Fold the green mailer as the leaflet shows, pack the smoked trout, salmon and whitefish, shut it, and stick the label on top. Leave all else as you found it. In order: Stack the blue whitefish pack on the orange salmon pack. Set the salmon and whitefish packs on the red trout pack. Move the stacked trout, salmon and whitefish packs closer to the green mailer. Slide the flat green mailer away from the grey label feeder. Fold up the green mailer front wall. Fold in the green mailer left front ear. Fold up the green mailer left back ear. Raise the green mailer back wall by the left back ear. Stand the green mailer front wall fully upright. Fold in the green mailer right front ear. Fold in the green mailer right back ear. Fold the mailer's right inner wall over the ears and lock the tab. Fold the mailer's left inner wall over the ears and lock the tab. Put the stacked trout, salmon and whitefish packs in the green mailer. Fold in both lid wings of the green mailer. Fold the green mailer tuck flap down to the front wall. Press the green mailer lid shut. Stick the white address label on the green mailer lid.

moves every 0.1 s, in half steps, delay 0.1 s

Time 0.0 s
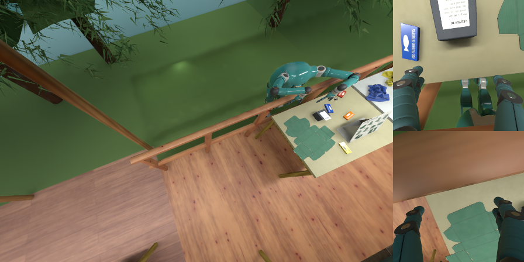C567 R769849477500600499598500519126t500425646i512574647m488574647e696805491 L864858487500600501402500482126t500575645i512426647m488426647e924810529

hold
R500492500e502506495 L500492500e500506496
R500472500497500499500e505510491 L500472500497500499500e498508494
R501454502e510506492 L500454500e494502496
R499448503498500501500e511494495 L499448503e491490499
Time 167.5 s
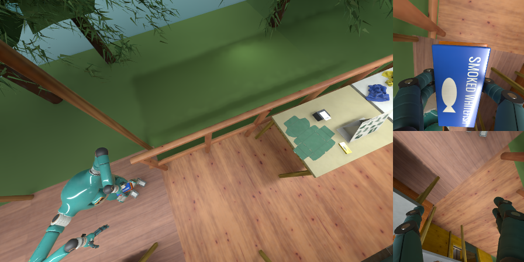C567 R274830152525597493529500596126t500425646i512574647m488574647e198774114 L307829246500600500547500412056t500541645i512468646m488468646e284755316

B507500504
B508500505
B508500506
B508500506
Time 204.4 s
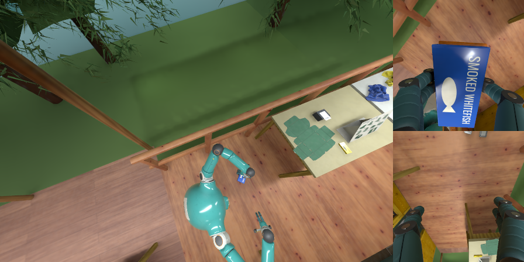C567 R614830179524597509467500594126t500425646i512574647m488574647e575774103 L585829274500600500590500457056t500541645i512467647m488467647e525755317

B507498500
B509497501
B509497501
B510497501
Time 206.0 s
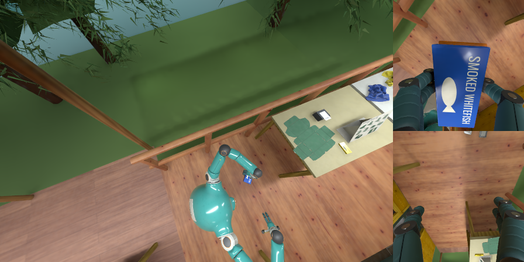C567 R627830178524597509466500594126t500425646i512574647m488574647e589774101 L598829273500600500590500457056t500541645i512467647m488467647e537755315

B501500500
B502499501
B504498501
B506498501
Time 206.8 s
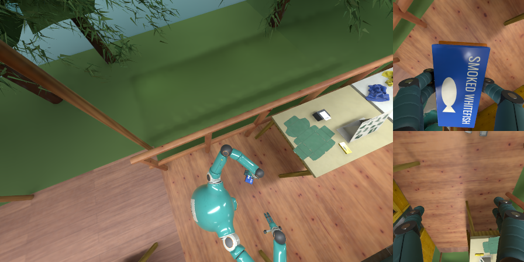C567 R632830178524597509466500594126t500425646i512574647m488574647e593774101 L602829273500600500591500458056t500541645i512467647m488467647e541755314

B510497501
B510497501
B510497501
B510497501
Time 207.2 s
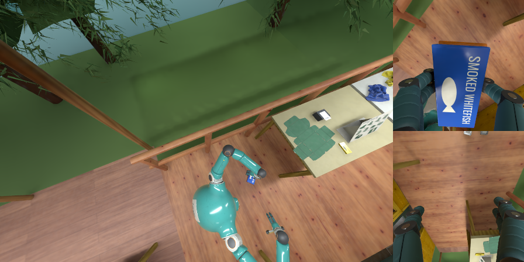C567 R637830177524597509466500594126t500425646i512574647m488574647e598774101 L607829272500600500591500458056t500541645i512467647m488467647e545755314

B509497501
B508497501
B508498501
B507498501
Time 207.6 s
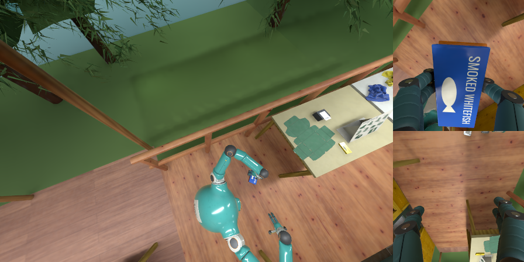C567 R640830177524597509465500594126t500425646i512574647m488574647e602774100 L610829272500600500591500458056t500541645i512467647m488467647e549755313

B506498501
B504498500
B503499500
hold
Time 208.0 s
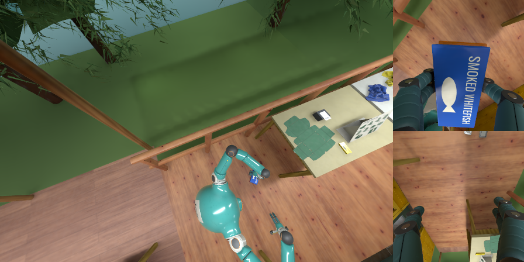C567 R642830177524597509465500594126t500425646i512574647m488574647e605774100 L612829272500600500591500458056t500541645i512467647m488467647e551755313

hold
B501500500
B503499500
B505498501
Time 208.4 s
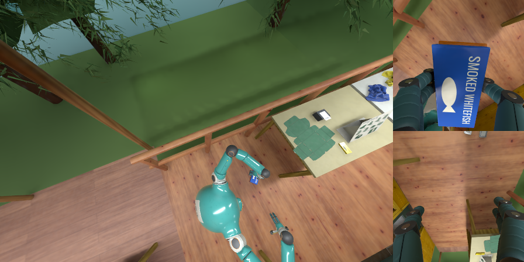C567 R642829177524597509465500594126t500425646i512574647m488574647e605774100 L612829272500600500591500458056t500541645i512467647m488467647e552755313

B506498501
B507498501
B508498501
B508497501
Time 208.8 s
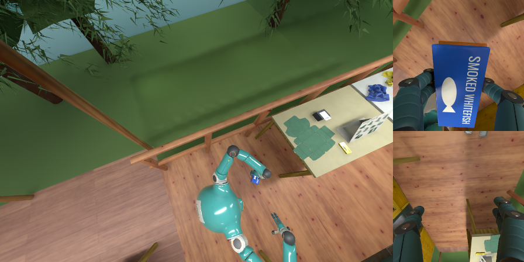C567 R646829177524597509465500594126t500425646i512574647m488574647e609774100 L615829272500600500591500459056t500541645i512467647m488467647e554755313

B509497501
B510497501
B510497501
B510497501
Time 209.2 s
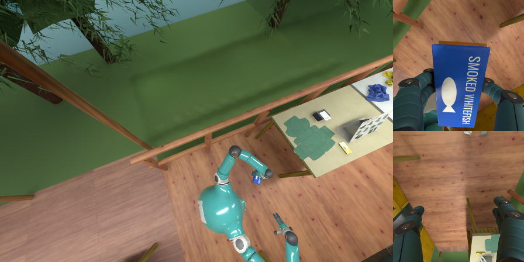C567 R650830177524597509465500594126t500425646i512574647m488574647e613774100 L619829271500600500591500459056t500541645i512467647m488467647e558755312

B510497501
B509497501
B509497501
B508497500
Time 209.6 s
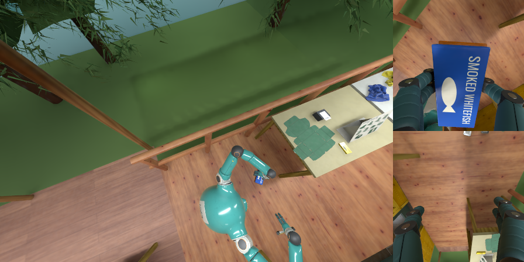C567 R655830177524597509464500593126t500425646i512574647m488574647e618774099 L624829271500600500591500459056t500541645i512467647m488467647e562755312

B507498500
B506498501
B505499501
B503499500
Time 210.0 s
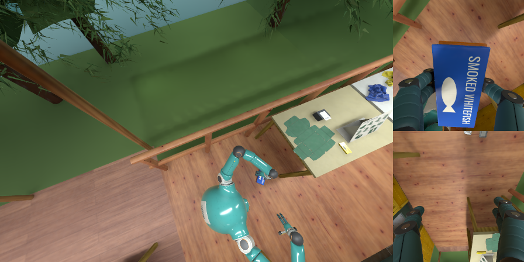C567 R657830177524597509464500593126t500425646i512574647m488574647e621774099 L626829271500600500591500459056t500541645i512467647m488467647e565755312

hold
hold
hold
B501500500
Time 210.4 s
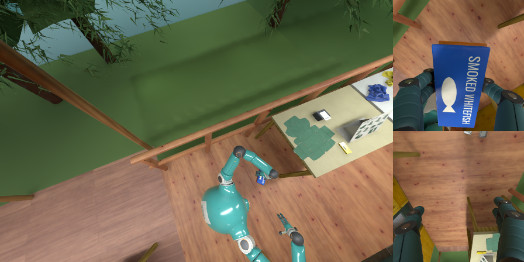C567 R657829176524597509464500593126t500425646i512574647m488574647e621774099 L626829271500600500591500459056t500541645i512467647m488467647e565755312

hold
B502499501
hold
B502499500
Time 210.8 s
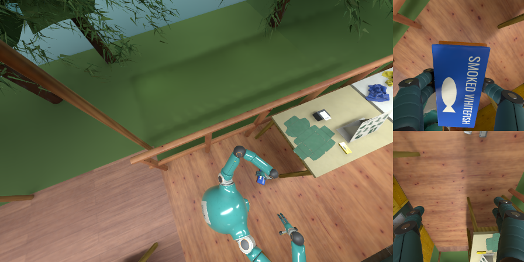C567 R658830176524597509464500593126t500425646i512574647m488574647e622774099 L627829271500600500591500459056t500541645i512467647m488467647e566755311

hold
B502500500
B503500501
B504499501
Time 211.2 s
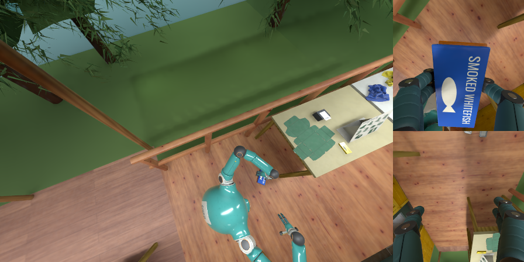C567 R659829177524597509464500593126t500425646i512574647m488574647e623774099 L628829271500600500591500460056t500541645i512467647m488467647e566755312

B503499500
B503499500
B504498500
B504498500
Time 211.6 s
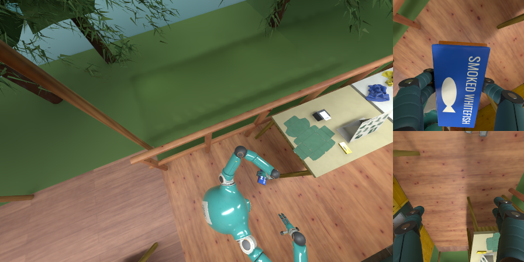C567 R661829176524597509464500593126t500425646i512574647m488574647e624774099 L629829271500600500591500460056t500541645i512467647m488467647e568755311

B505499501
B505499501
B505498501
B505498500
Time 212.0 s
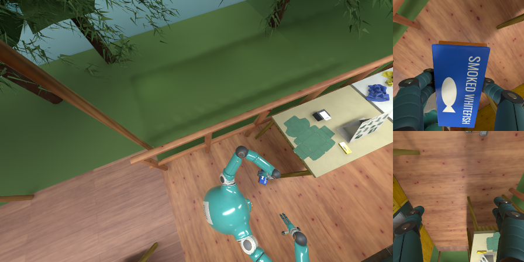C567 R663830177524597509464500593126t500425646i512574647m488574647e627774099 L631829271500600500592500460056t500541645i512467647m488467647e570755311

B506498500
B506498500
B506498501
B506498501
